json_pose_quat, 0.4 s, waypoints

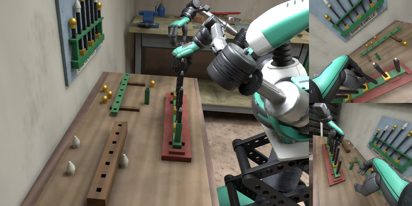R 464 -338 246, -2 34 -94, 72 66 22, 33, tips 15 23 124, 23 71 125, 6 71 125, -10 41 66, -21 39 59. L 456 -68 211, 2 -3 -100, -100 -3 -2, 2, tips 16 -33 124, 16 -56 126, 7 -45 63, -10 -43 56, -22 -42 51. Base. Camera 497 935 615, 5 -88 -48, -100 -8 5
{"right": {"position": [0.464, -0.338, 0.246], "rotation": [0.078, -0.383, -0.907, -0.155], "gripper": 0.033, "thumb": [0.015, 0.023, 0.124], "index": [0.023, 0.071, 0.125], "middle": [0.006, 0.071, 0.125], "ring": [-0.010, 0.041, 0.066], "little": [-0.021, 0.039, 0.059]}, "left": {"position": [0.456, -0.068, 0.211], "rotation": [0.003, 0.718, -0.695, 0.017], "gripper": 0.002, "thumb": [0.016, -0.033, 0.124], "index": [0.016, -0.056, 0.126], "middle": [0.007, -0.045, 0.063], "ring": [-0.010, -0.043, 0.056], "little": [-0.022, -0.042, 0.051]}, "base": [0.000, 0.000, 0.000]}

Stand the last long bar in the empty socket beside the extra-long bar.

{"right": {"position": [0.516, -0.258, 0.201], "rotation": [0.048, -0.259, -0.959, -0.100], "gripper": 0.030, "thumb": [0.015, 0.027, 0.123], "index": [0.024, 0.069, 0.125], "middle": [0.006, 0.070, 0.126], "ring": [-0.010, 0.040, 0.066]}, "left": {"position": [0.455, -0.066, 0.205], "rotation": [0.005, 0.719, -0.694, 0.019], "gripper": 0.004, "thumb": [0.015, -0.032, 0.124], "index": [0.016, -0.057, 0.126], "little": [-0.021, -0.041, 0.051]}}
